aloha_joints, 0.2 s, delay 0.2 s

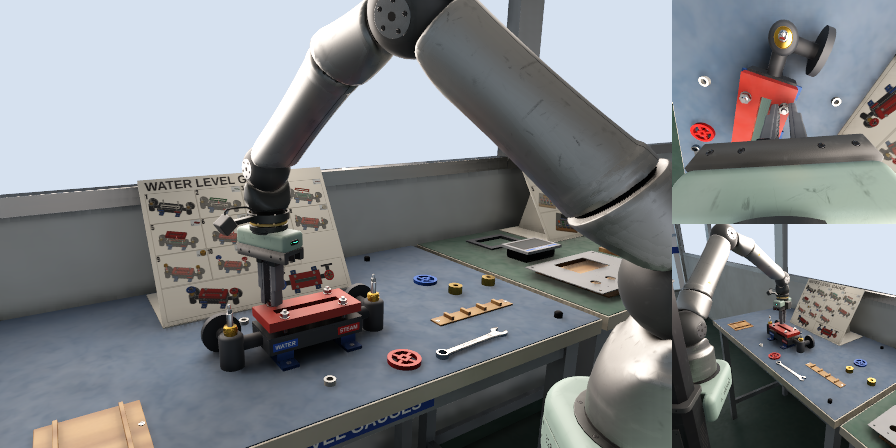R joints 12 41 -26 92 21 52 74, 527 -284 942, 0 0 -100, 87 -50 0, 13. Torso joints 544. Camera 321 473 1262, 12 -96 -24, -99 -12 0
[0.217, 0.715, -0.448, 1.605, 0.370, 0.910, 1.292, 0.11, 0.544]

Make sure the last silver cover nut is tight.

[0.186, 0.729, -0.498, 1.599, 0.414, 0.923, 1.566, 0.00, 0.545]
